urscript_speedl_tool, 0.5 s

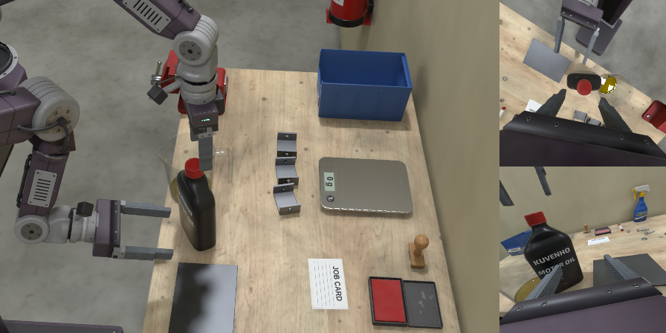R -147 1037 776, 95 28 13, 13 2 -99, 95. L -73 880 866, 0 100 -1, -27 1 96, 75. Camera 1145, 2 73 68, 100 -3 0

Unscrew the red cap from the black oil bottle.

speedl(in_tool([0.000, 0.000, 0.000, 0.00, 0.00, 0.00]), a=5) # right
rq_move(35) # right
speedl(in_tool([0.004, 0.005, 0.003, 0.00, 0.00, 0.04]), a=5) # left
rq_move(81) # left
